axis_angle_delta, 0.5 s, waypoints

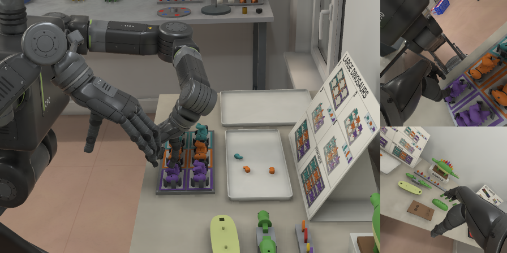R 354 -398 334, 0 0 -100, 100 0 0, 96, tips 15 -12 123, 21 106 124, 4 106 125, -13 107 122, -28 104 102. L 346 3 64, 2 2 -100, 100 -8 2, 15, tips 15 -25 124, 16 -68 125, 6 -44 74, -9 -40 66, -21 -39 59. Base. Camera 599 -1266 827, -12 88 -46, 99 12 -4

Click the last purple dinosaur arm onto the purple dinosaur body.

right position: 0.2 0.0 -0.1; rotation: 0.55 0.82 0.16 0.1
left position: 0.0 0.1 0.5; rotation: 0.23 0.97 -0.08 1.4; gripper: 1.4; thumb: -0.1 -0.1 0.0; index: 0.0 0.0 0.0; middle: 0.0 0.0 0.0; ring: 0.0 0.0 0.0; little: 0.0 0.0 0.0
base: 0.0 0.0 0.0
